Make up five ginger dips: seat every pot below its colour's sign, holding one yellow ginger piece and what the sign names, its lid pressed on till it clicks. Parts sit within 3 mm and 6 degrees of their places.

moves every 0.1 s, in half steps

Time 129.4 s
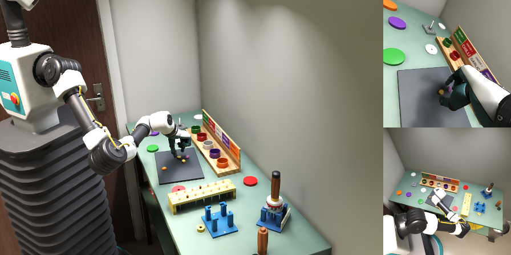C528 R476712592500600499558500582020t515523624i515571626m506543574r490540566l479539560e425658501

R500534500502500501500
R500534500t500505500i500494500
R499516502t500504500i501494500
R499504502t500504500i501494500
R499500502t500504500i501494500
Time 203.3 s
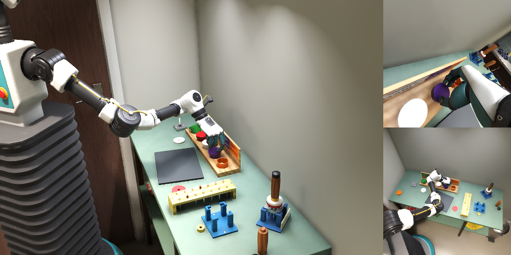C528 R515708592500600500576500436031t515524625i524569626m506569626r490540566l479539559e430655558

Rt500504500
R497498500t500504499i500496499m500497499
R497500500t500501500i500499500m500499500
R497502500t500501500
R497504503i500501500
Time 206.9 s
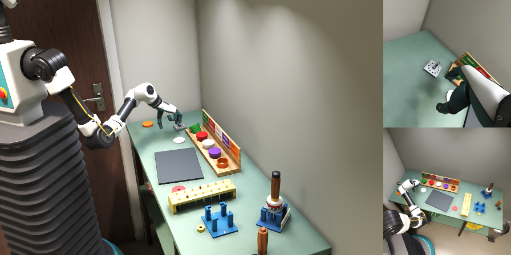C528 R461707652500600500589500546068t515506624i523588625m506588625r490540566l479539559e399679574

R434506572500460500500
R434508572500460500500
R433508573500460500500
R433510573500460500500
R434510572503460500500
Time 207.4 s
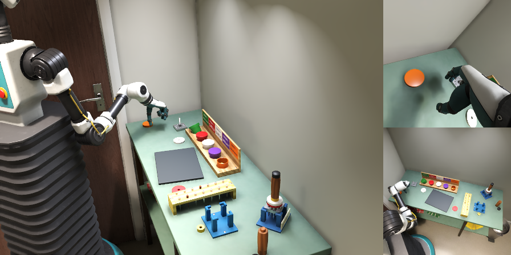C528 R444710670500600499568500574068t515506624i523588625m506588625r490540566l479539559e386682588

R434512572501460502500
R438514569500460500500
R447518556500466500500
R460520540502474499500
R478514521502486499500
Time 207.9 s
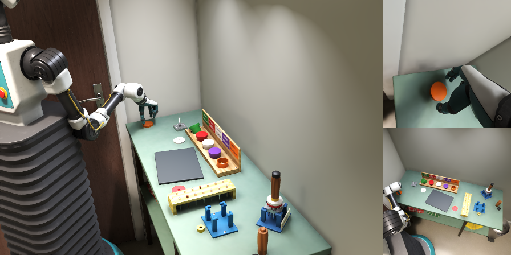C528 R432715685501600500544500590068t515506624i523588625m506588625r490540566l479539559e378681598

R489504509501494502500
hold
R499496498500500500500
hold
hold
R497514497t500505500i500494500m500495500
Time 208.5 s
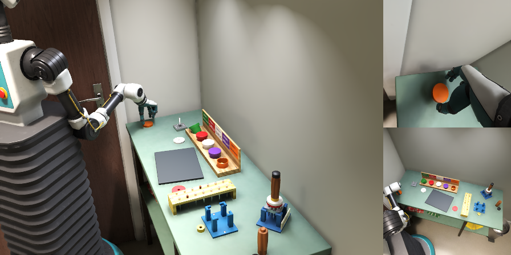C528 R431715685500600500543500590068t515506624i523588625m506588625r490540566l479539559e378681599

R496530495
R496530495i500495500m500495500
R499514498t500504500i500495500m500495500
R498502501t500504500i500495500m500495500
R497500500t500504500i500495500m500495500
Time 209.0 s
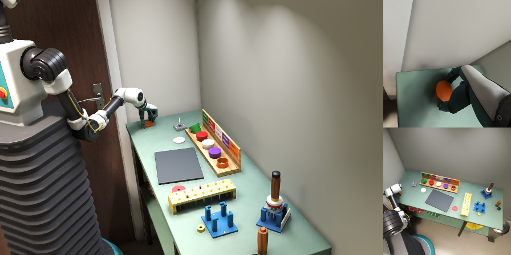C528 R431721685500600500543500590054t515512624i524580625m506581625r490540566l479539559e377681598

Rt500499500i501500500m500495500
Ri500501500m500495500
Rt500506500i500497500m500498500
Rt501520497i499491499m500493498r500500498l500500498
Rt502532493i499485497m500488496r500500497
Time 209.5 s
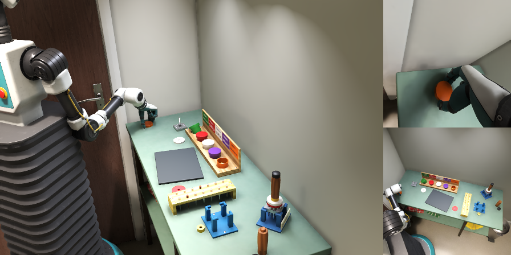C528 R431721685500600500543500590050t515513624i524578625m506577625r490540565l479539559e377681597

Rt503534492i498484497m500485496l501500497
Rt502534491i498482496m500483495r500500497
Ri498482497r500500497l501501497
Rm500483495
R500492500r500500497l500500498
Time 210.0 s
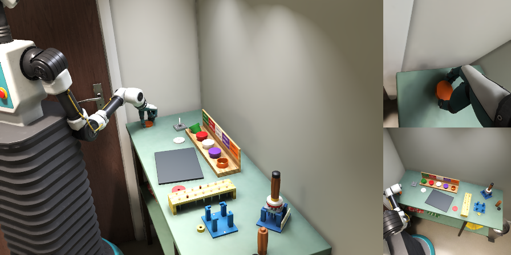C528 R431721684500600500543500590048t515515624i524577625m506577625r490540560l479540555e377681597

R499482498l500500498
R508470488500508500500t503534491r500501497l500500498
R525464467502518499500
R544468443500528500500l500501498
R556472426500536500500
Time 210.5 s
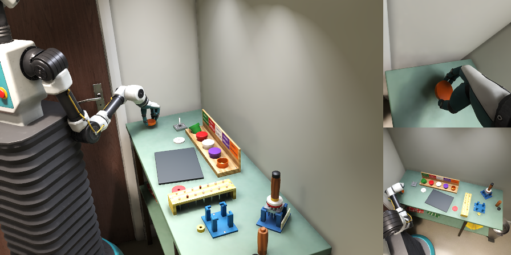C528 R436715679500600500552500585048t515515624i524577625m506577625r490541557l479540552e380682593

R564474417500540500500r499501499
R564478414500542500500
R565480416500542500500
R564482417499542498500t504534491r500502499l500501500
R565482416499540498500
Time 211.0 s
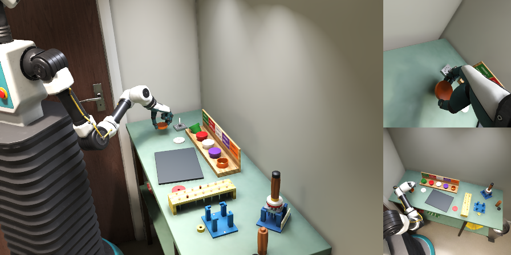C528 R454710655500600500581500558048t515515624i524577625m506577625r490543556l478542551e392682577

R565484416500540500500
R565484416500542500500
R565484416500542500500
R565484416500542500500
R565486416498540501500
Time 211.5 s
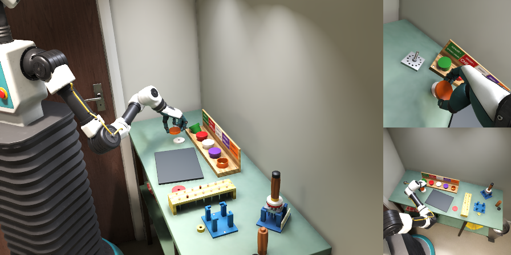C528 R470707636500600501595500530048t515515624i524577625m506577625r490543556l478542551e408674558

R565486416497542500500
R567486417499542498500
R565486416499542498500
R567486414500540500500
R565488416500540500500
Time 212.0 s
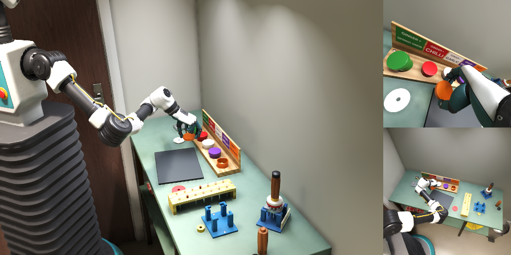C528 R489704612500600500600500491048t515515624i524577625m506577625r490543556l478542551e423656543

R567488414500542500500
R564490417500542500500
R567490417500542500500
R565492416500542500500
R567494414497542500500
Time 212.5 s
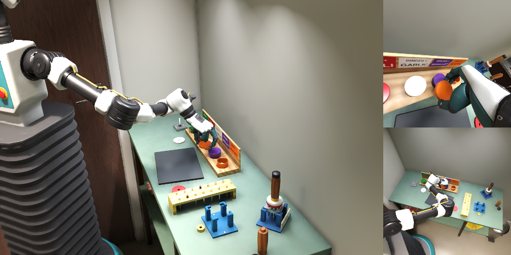C528 R506703591500600501590500456048t515515624i524577625m506577625r490543556l478542551e434637537

R567498414497540500500
R565504416500540500500
R556512426499536498500
R540520444499530498500
R519522469499520498500
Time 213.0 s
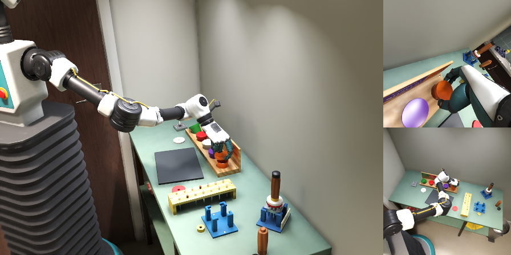C528 R521706572500600500572500431048t515515624i524577625m506577625r490543556l478542551e434642544

hold
R499500498
hold
hold
R495504504
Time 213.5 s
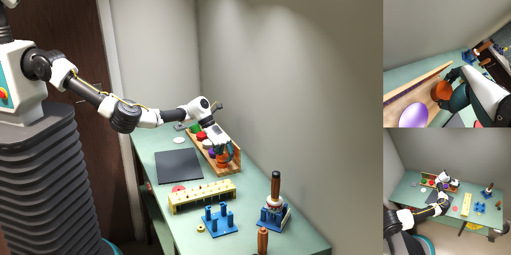C528 R521707572500600500571500429048t515515624i524577625m506577625r490543556l478542551e434645547

R494510505
R495512504
R496510501
R497512500
R496512501
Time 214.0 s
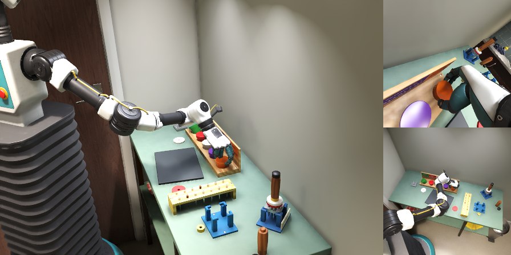C528 R521711572500600500571500429048t515515624i524577625m506577625r490543556l478542551e432648549

hold
hold
R497500500
hold
hold
R496498498t501518497i499491498m500491498
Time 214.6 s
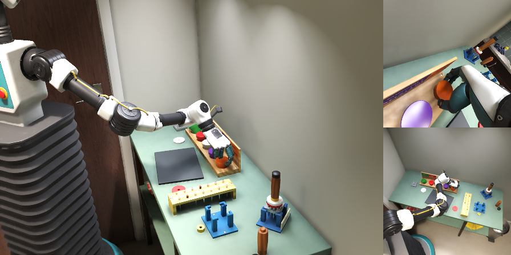C528 R521712572501600500571500429048t516515624i524577625m506577625r490543556l478542551e432649550

R496494498t500501500i500500501m500499500
R497492500t500498500i500502500m500502500
R497488500t500497500i500504500m500504500
R498478501t500494500i500506500m500507500r500499502l500499501
R500470500t500496500i499505500r500498506l500500503
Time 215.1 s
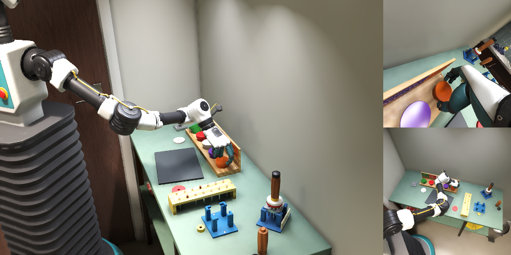C528 R521709572501600500571500429060t516509624i525583626m506583625r490543557l478541552e433647548

R498476501t500499500i499502500m500502500r500499504l500499504
R498488501r500497504l501497504
Rt499502500r500498504l501498505
Rr500499505
hold
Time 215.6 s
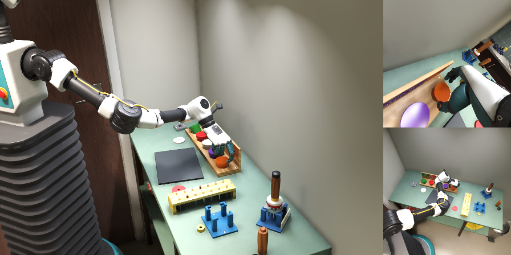C528 R521708572500600500571500429059t515510624i524584626m506584625r490540565l479539558e434645547

Rt500512500i500489500m500488500l500500502
R497496500
R496496498500500503500t500511500i500488500m500488500
Rt500509500m500495500
R497496500500500500500t500503500i500494500m500495500
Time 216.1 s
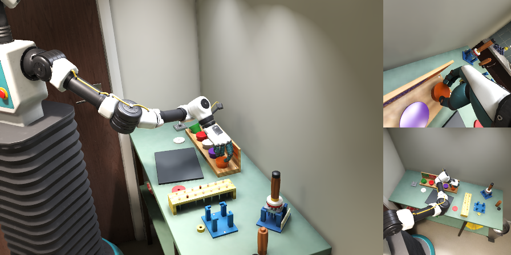C528 R521708572499600500571501429031t515524625i524570626m506570625r490540566l478539560e434645548

Rt500504500
R497498500t500503499i500496499l501500499
Rt501508498i499495499m500496499r500500498l501500498
R497500500t500501500i500501500m500499500r500500501l501500500
R498504501i500502500r500500501l500500501
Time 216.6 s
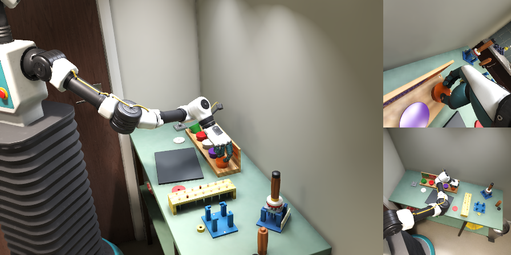C528 R521708572500600500571500429022t515529624i523565625m506565625r490540566l479539559e433646548

R497510503m500502501r500500501l500500501
R496514501
R496524501t500498500
R496532501
R494536499t501497501i501502501
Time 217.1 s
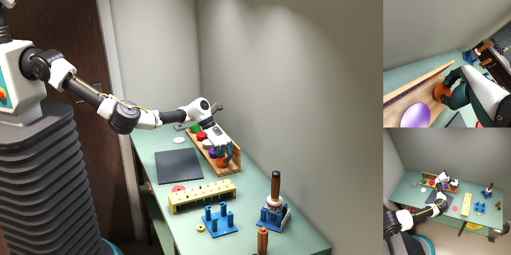C528 R522709572501600500571499429023t514528623i523565625m506566624r490540566l479539560e433648550

Rt501498501
Rt501503500i500500501m500499500r500500499l500500499
Rt501507499i500498499m500497499r500500497l501500497
hold
R493532501t502506500i500499500m500499500r500500498
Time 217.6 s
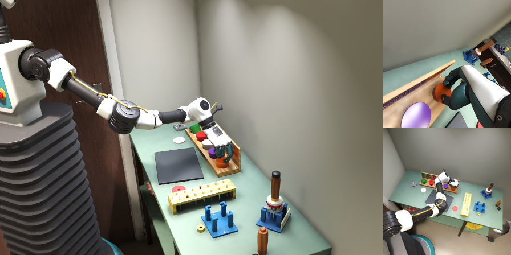C528 R522709573501600501571500430020t513529623i523565624m506563624r490540564l479539557e433648551

R495512497t502496502i500507502m500508502
R495492497t502480502i501520502m500522502r500500502l500500501
R495476497t502469501i501522502m500529501l500500502
R494458502t501470499i500526499m500525500
R494432502t500484499m500514499r500500501l500500502
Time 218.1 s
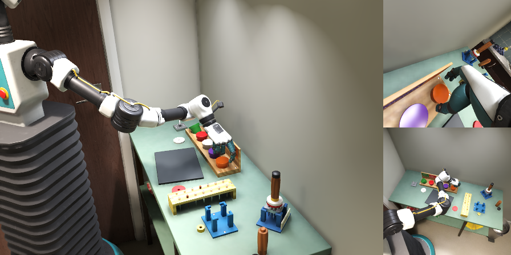C528 R522705572500600500571501429078t515500625i524592626m506594626r490540565l479539559e434643546

R493418501m500505499l500500501
R494424499i500502500
R497440500
R497468500t500501500
hold
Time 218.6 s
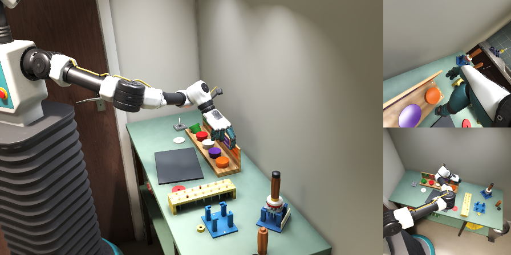C528 R521691572500600500571500429084t515497624i524596625m506596625r490540566l479539560e441622540

hold
hold
hold
hold
R487496519496494498500t500505500i500495500m500494500
R478498539490486498500
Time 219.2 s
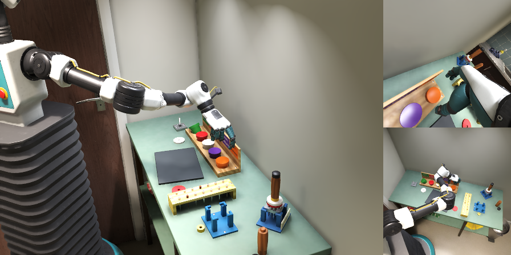C528 R520691574500600498572499431078t515500624i524593625m506593625r490540566l479539560e440624540

R465504567486476496500t500505500i500495500m500494500
R460504584482472494500t500505500i500495500m500495500
R456506595481468492500t500503500i500498500m500498500
R456506601481468492500t500513500i500494500m500494500r500501498l500500498
R454506599480466491500t500504500i500498500m500498500r500501500l500501500
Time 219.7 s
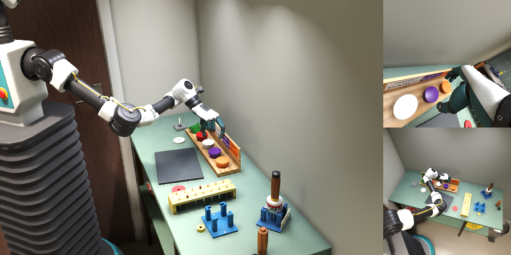C528 R511693595508598484587486452061t515511625i523586625m506586625r490540565l479539559e431651552

R454508599478468492500t500511500i500493500m500493500r500500498l500501498
R455508596479468494500t500495500i500501500m500502500r500500501l500500501
R457508597481468492500
R456508595481466492500
R456508595481466492500
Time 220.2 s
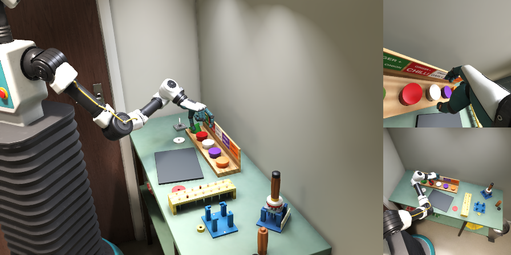C528 R502695617519594472594475479064t515508625i524586625m506587625r490541565l478539559e418668574

R455508594481468492500
R455508594481468492500
R455508594481468492500
R456508592481468492500
R455508594481468492500
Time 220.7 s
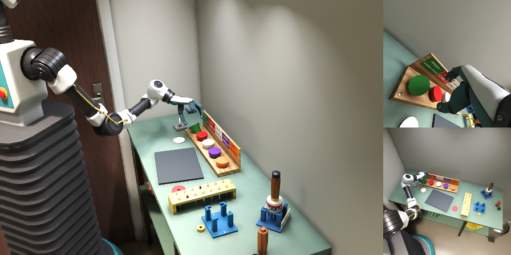C528 R491698643535586463594468514065t515507625i524586625m506587625r490541566l478539559e404674592

R455508591481468492500
R457506587482468494500
R464508576485472494500
R486518537489482496500
R510530497
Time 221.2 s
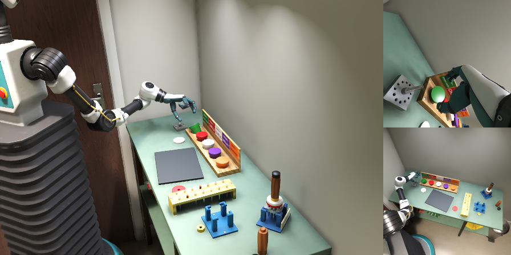C528 R484700660547579461587467538065t515507625i524586625m506587625r490541566l478539559e395675603

R522532477
R518526478503500500500
R508510488
hold
R497496500
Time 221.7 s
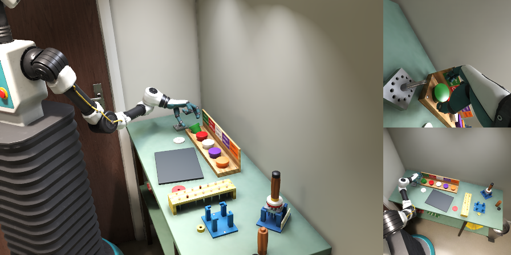C528 R488706656547579461586467538065t515507625i524586625m506587625r490541566l478539559e397675600

hold
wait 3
R497494497
hold
hold
hold
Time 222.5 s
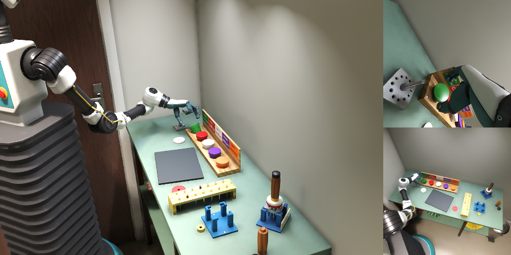C528 R488706656547579461586467538065t515507625i524586625m506587625r490541566l478539559e397675600

R510506490507510505500
R522514482515518509500
R523516481513516507500
R514514486
R504508492
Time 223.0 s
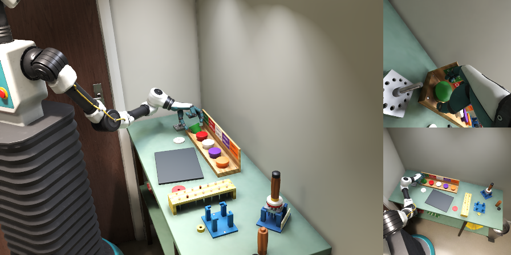C528 R492710653540584463591469528065t515507625i524586625m506587625r490541566l478539559e401674600

hold
hold
hold
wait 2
R497496503
hold
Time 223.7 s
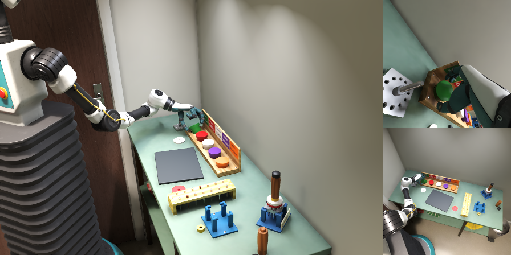C528 R492711652540584463591469528065t515507625i524586625m506587625r490541566l478539559e401674600

hold
hold
R499496496t500505500i500495500m500495500
hold
R499498496i500495500m500495500
Rt500504500i500495500m500495500
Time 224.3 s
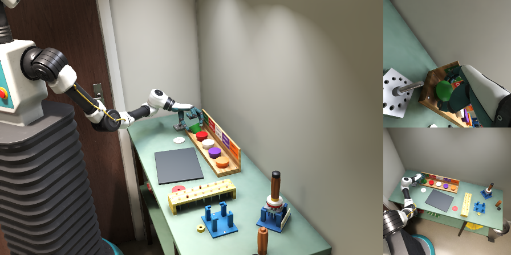C528 R492711652540584463591469528056t515511625i523582625m506582625r490541566l478539559e401674600

R497496497t500504500i500495500m500495500
Rt500499500i500495500m500495500
Ri501500500m500495500
Ri500501500m500495500
Rt500506500i500497500m500499500
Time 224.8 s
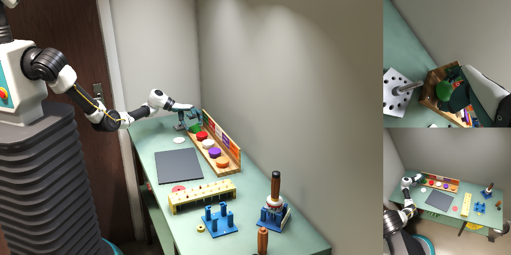C528 R492711652540584463591468528052t515510625i524578626m506576625r490541566l478539559e401674600

Rt501516498i499493499m500497499r500500498l501500498
Rt501523496i499489498m500493497r500500497
Rt501522496i499489498m500491497l501500497
Rt501522496i499486498m500488497r500500497
R498494501r500500497l501500498
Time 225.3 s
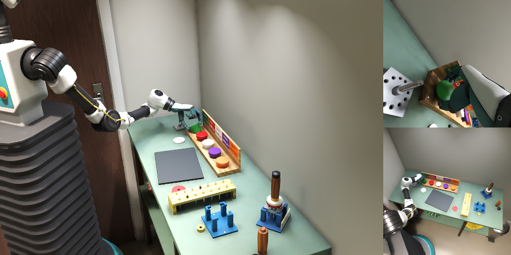C528 R492711652540584463591469528048t515514624i524578625m506576625r490540562l479539556e401674600

R497490503i498487498l500500498
R497486503504504502500r500500497l500500498
R500486500514516504500
R503488497521526506500t502523496r500501497l500501498
R506490495523530509500
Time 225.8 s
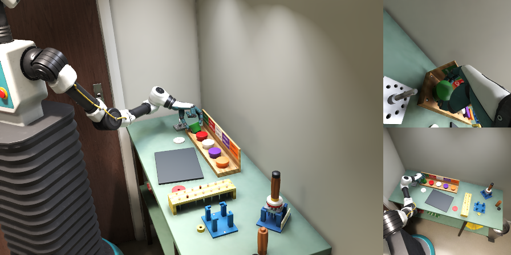C528 R492709652535587466594469517048t515514624i524577625m506576625r491540558l479540554e402672602

R506490495524532511500
R505490493524532511500r499501499l500501498
R503490495523530509500
R503490495523530509500
R504490492523530509500r500501499l500501499
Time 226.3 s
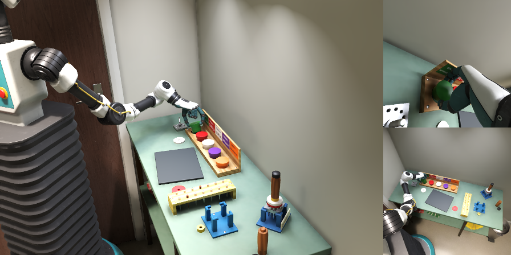C528 R494708652519596478596478485048t515514624i524577625m506576625r490542557l478541551e407668605

R502492490523532509500
R502492490523532509500
R502494490523530509500
R502492490523530509500
R500492490524530511500
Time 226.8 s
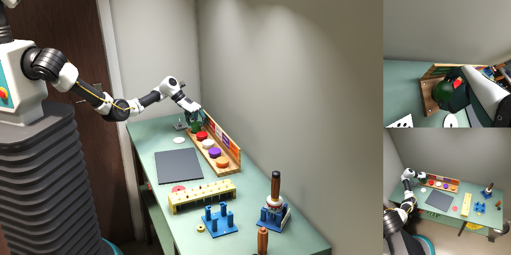C528 R495708650507600495590492456048t515514624i524577625m506576625r490543556l478542550e411665606

R499494493520526509500
R501496494511514504500
R497496497
hold
hold
